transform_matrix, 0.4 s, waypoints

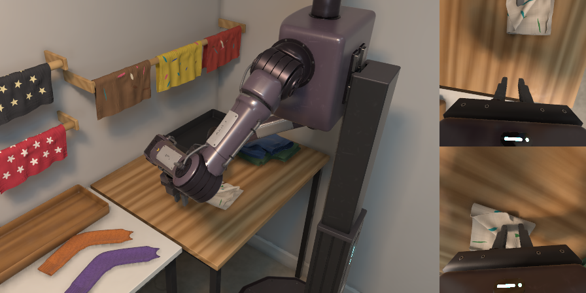R 387 -20 826, 0 0 -100, 40 -92 0, 24. L 384 201 896, 5 -22 -97, -100 2 -5, 23. Base. Camera -287 1061 1822, 44 -72 -54, -84 -53 3
right matrix: 0.916 0.401 0.002 0.387 0.401 -0.916 -0.004 -0.020 0.001 0.004 -1.000 0.826; gripper: 0.024
left matrix: -0.031 -0.998 0.047 0.384 -0.975 0.020 -0.223 0.201 0.221 -0.052 -0.974 0.896; gripper: 0.023
base: 0.000 0.000 0.000

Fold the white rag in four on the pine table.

right matrix: 0.916 0.401 0.002 0.388 0.401 -0.916 -0.004 -0.018 0.000 0.004 -1.000 0.823
base: 0.000 0.000 0.001
